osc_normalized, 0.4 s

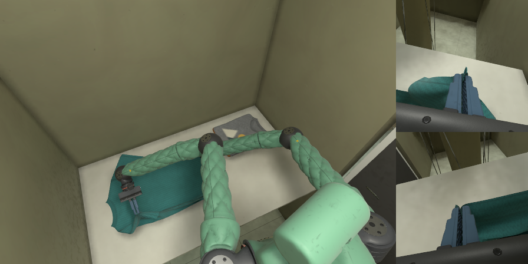R 589 86 82, -86 -16 -49, -18 98 0, 4. L 500 554 185, -86 -16 -49, -18 98 0, 4. Base. Camera 3 315 1404, 60 -12 -79, -23 -97 -2

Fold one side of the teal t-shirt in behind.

[0.112, 0.016, -0.018, -0.022, 0.137, -0.004, 1.00, 0.289, 0.058, -0.038, -0.034, 0.124, 0.001, 1.00, 0.000, 0.000, 0.000]
